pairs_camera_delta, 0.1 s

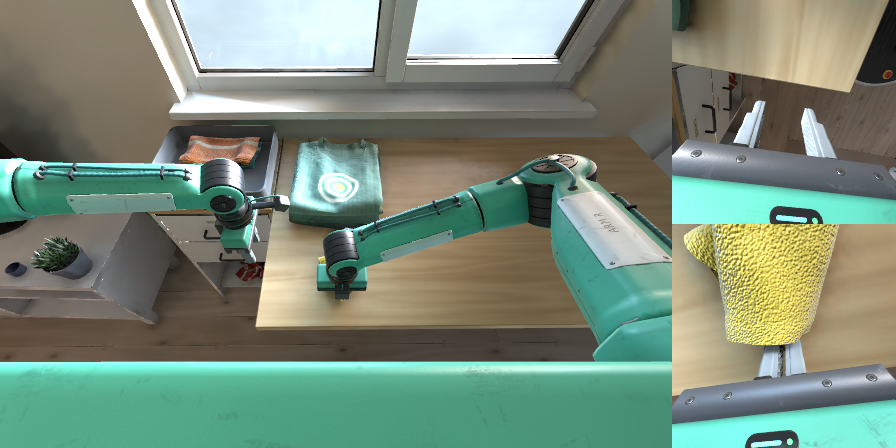R 13 177 723, 0 57 82, 100 0 0, 4. L -192 55 654, 0 57 82, 0 82 -57, 43. Base. Head 0 54. Camera 1459, 0 -58 -81

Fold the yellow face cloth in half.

R: position x=+1 y=-9 z=-11 rotation rx=-0.1 ry=+0.0 rz=-0.1 grip=-4 | L: position x=+0 y=+0 z=+0 | base forward=+0 left=+0 turn_left=+0.0
